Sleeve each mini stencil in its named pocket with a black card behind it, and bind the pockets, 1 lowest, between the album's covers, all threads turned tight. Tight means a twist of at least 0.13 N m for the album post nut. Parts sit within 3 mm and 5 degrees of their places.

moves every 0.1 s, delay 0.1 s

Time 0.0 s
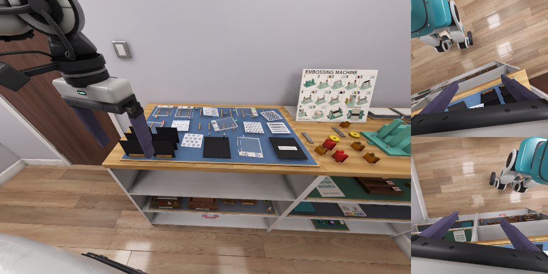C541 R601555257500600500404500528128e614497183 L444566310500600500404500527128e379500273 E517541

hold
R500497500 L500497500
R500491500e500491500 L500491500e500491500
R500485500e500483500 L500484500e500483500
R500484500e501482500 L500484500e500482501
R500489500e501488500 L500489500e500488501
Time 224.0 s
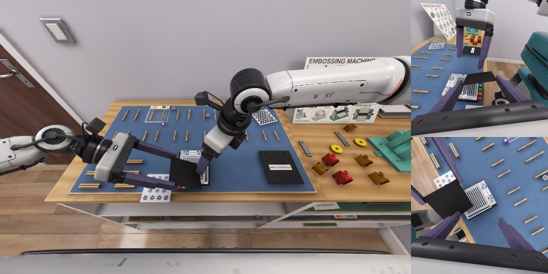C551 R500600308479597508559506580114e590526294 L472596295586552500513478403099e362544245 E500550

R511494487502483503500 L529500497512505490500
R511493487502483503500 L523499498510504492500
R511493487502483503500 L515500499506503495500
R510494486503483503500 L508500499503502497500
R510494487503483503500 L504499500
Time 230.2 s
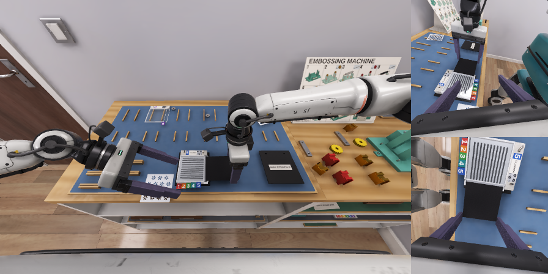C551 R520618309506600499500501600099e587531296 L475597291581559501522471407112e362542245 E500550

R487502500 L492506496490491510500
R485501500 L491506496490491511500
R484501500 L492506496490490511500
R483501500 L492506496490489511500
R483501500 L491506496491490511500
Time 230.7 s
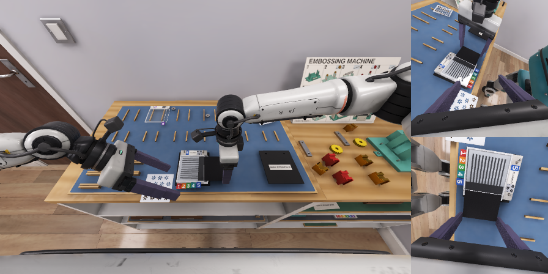C551 R513619309506600499500501600099e580532299 L471601288567574501544461419112e363539248 E500550

R484501500 L491505497492490510500
R485501500 L492504497493490509500e503493509
R489500500500499500500 L495503497495492507500
R493500501 L497502498497495505500
R496500500 L498502499498498503500
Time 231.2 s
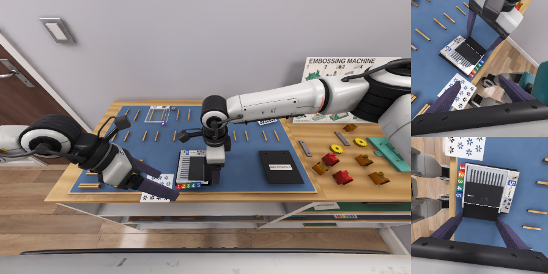C551 R504619309506600499500501600099e573533301 L467603286553585501565460435112e364536252 E500550

hold
L500500500500500500500
hold
R500500500500500500511
hold
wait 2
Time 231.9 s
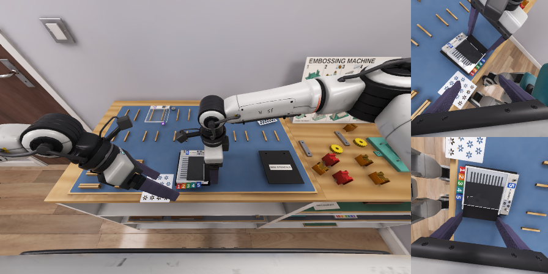C551 R503619309506600499499501600099e572533301 L466604286551586500567461437112e364536253 E500550

hold
hold
hold
R501497500 L499501500499498501500
R501493500 L497502499498496503500
R504486500500500501500 L495503497496493506500
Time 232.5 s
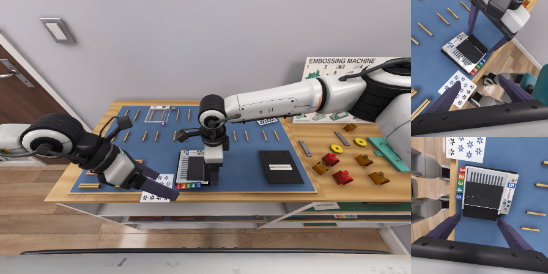C551 R504618309506600499499501600110e572533301 L466604286550587501569461439112e365536253 E500550

R509479500500500502500 L493503496495490509500
R519475500500500505500 L492504497495489510500
R529475499500500507510 L491505497495488510500
R537476498500500509500 L491505496495487511500
R541477498500500510500 L491504496496487511500
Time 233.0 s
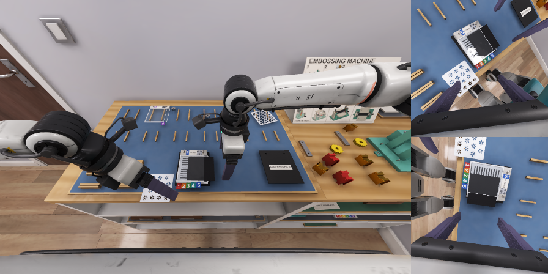C551 R512608309499600500499500600110e586528296 L462606284537593501583468455112e367534259 E500550

R543478498500500510500 L492504496497488511500
R543478498499500509500e551498457 L492504496497488510500
R543478499499500509500 L491504496497487510500
R542478499500500509500 L490504496497487511500
R541478498500500509500 L491504496498487511500
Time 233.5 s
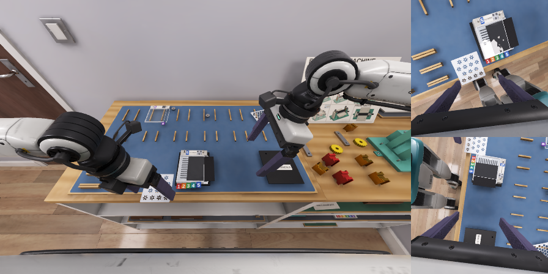C551 R537594308478597500499500600120e616528274 L457608282515599501597485482112e372532267 E500550

R538480498499500509500 L492505497499487510500
R529485499499500506500 L494508497500490507500e512495513
R518491500500500504500 L496509498500493505500e509499510
R508496500 L497508499e505503505
R503499500 L499507499
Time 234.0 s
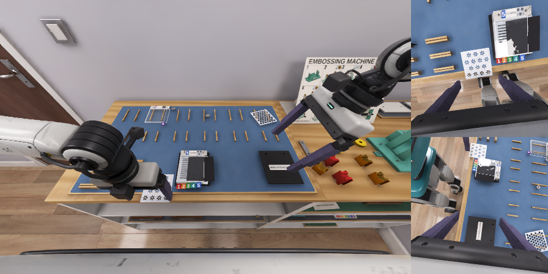C550 R553586307465594500499500600120e628531254 L453612280500600500600500501112e379531275 E500550

L500504500500500500500
L500502500
hold
hold
hold
L500504500
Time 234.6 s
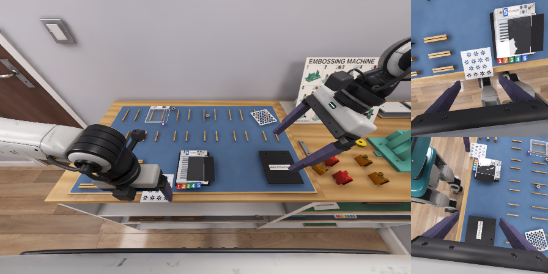C551 R553586307465594500499500600120e628531254 L453614280500600500600500501112e379532276 E500550

L500510500
L500516500
L500520500499500500500
L501519500
L501514500
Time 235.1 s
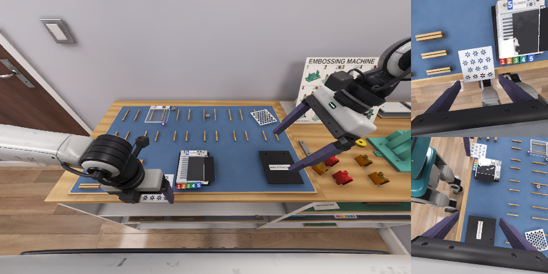C550 R553586307465594500499500600120e628531254 L453622280500600499600500501112e380536277 E500550

L500509500
L500505500
L500502500
hold
hold
L500500500500500500484
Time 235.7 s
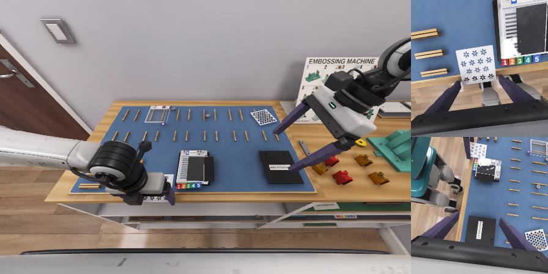C551 R553586307465594500499500600120e628531254 L453625280500600499600500501112e380539277 E500550

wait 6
L500500500500500500496
hold
hold
L500497500
L500494500
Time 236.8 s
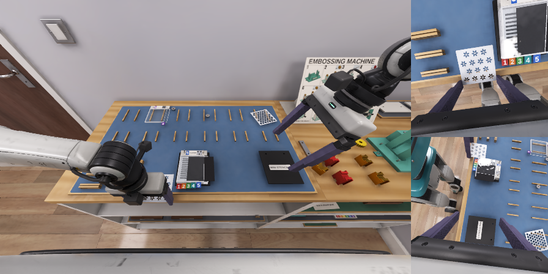C551 R553586307465594500499500600120e628531254 L453625280500600499600500501099e380539277 E500550

L502488501
L505483502
Re500501500 L513482504e513487512
L523483508
L533487512
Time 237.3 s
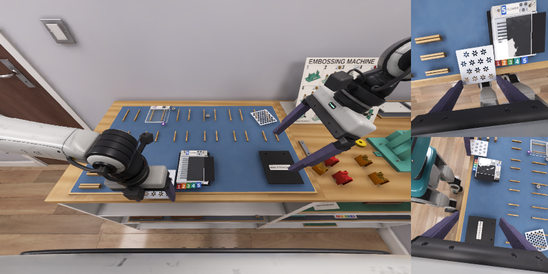C550 R553586307466594500499500600120e629531254 L457618282500600500600500501099e383535280 E500550

L540491514
L542494514
L542494514
L540494514
L536494513e536496513
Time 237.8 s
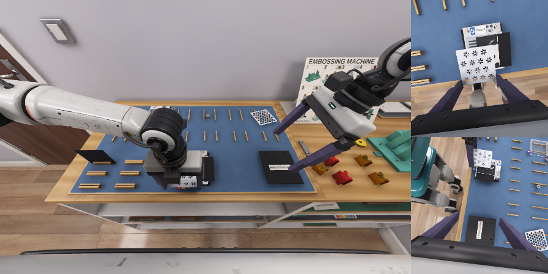C551 R553586307466594500499500600120e628531254 L479613290500600499600500501099e403533294 E500550

L526496509
L516497506
L508499503
L504499502
hold
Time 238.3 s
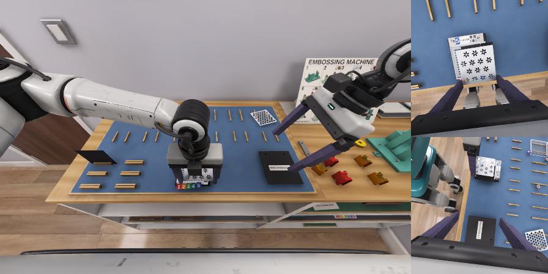C551 R553586307466594500499500600120e628531254 L490612294500600499600500501099e415532298 E500550

hold
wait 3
L500503500
L500507500
L500511500
L501513500500500501500
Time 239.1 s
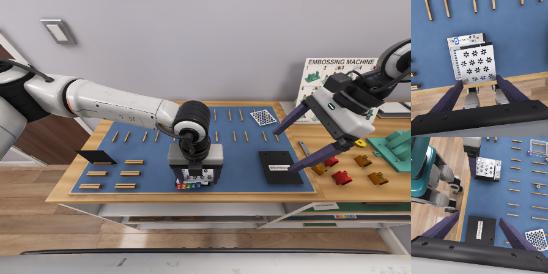C550 R553586307465594500499500600120e628531254 L490613294500600499600500501099e416533298 E500550

L500512500
L500509500
L500505500
L500503500
hold
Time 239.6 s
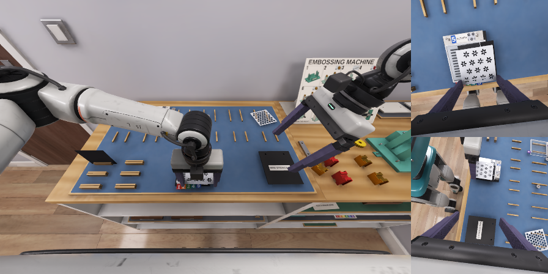C551 R553586307465594500499500600120e628531254 L490619294499600499600501501099e417536299 E500550

hold
hold
L500500500500500500515
hold
hold
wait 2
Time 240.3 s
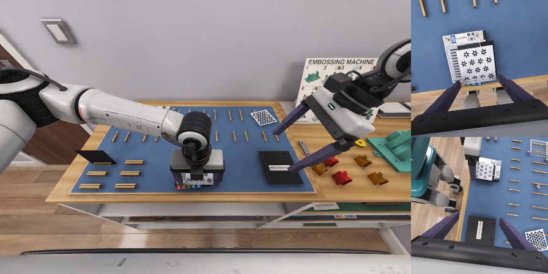C551 R553586307465594500499500600120e628531254 L490619294499600499600501501114e417536299 E500550

hold
L500498500
L500495500
L500491501500502500500
L500486501500503500500
L502485502500506500500
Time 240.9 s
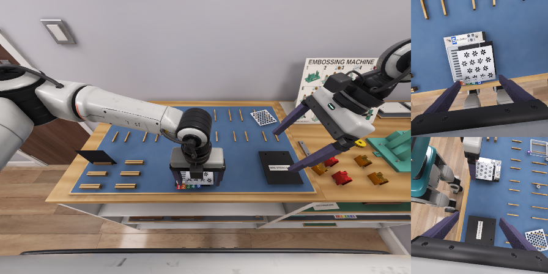C551 R553586307465594500499500600120e628531254 L490616294499600499600501499114e417535298 E500550

L503489503500511500500
L504493504500515500500
L505495504500517500500
L505496504500517500500
L505497504500517500500
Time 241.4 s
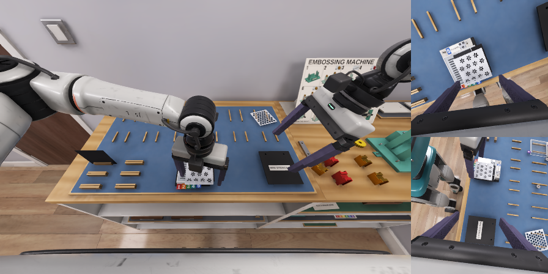C551 R553586307465594500499500600120e628531254 L492611296499600500597501474114e418532299 E500550

L505497505500518499500
L505497505500518499500
L504497505500517500500
L504497505500517500500
L505497504500517500500
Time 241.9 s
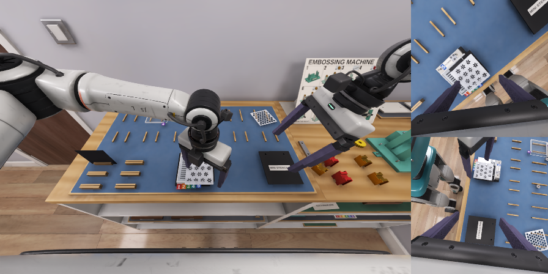C551 R553586307465594500499500600120e628531254 L495609298499600500583500444114e420532299 E500550

L505497504500517500500
L505497505500518500500
L504497505500518500500
L504497504500517500500
L505497504500517499500
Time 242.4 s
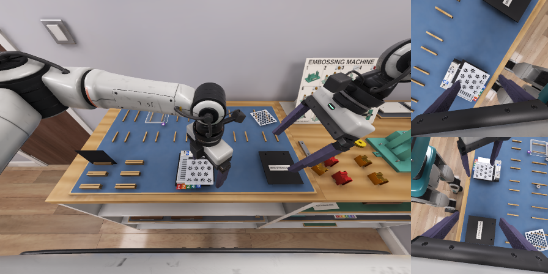C551 R553586307465594500499500600120e628531254 L497608301499600500562500421114e423531300 E500550

L505497505500517499500
L505497505500517500500
L505497504500518500500
L505497505500518500500
L504498505500517500500
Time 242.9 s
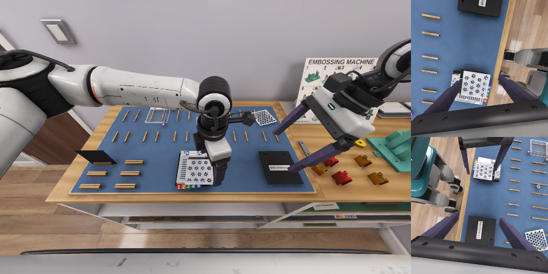C551 R553586307465594500499500600120e628531254 L500606303500600500532500405114e425531300 E500550

L504498504500517500500
L504500504500514500500
L503504503500511500500
L502507502500507500500
L501507501
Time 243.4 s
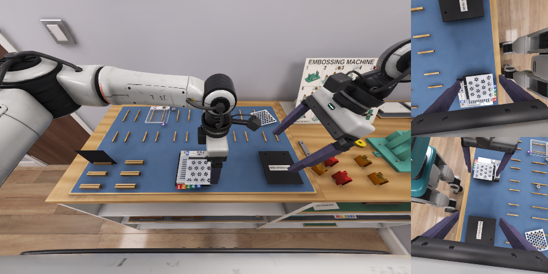C551 R553586307465594500499500600120e628531254 L502606306500600499502499400114e427532300 E500550

L500505500
hold
hold
L500500500
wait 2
L500505500
L500510500500501499500
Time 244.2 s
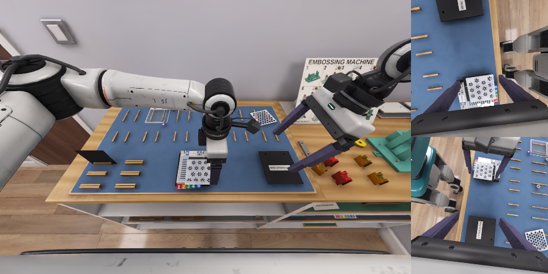C551 R553586307465594500499500600120e628531254 L502608306500600499501499400114e428533300 E500550

L501516500
L501520500501500499500
L500519500
L500515500
L500509500
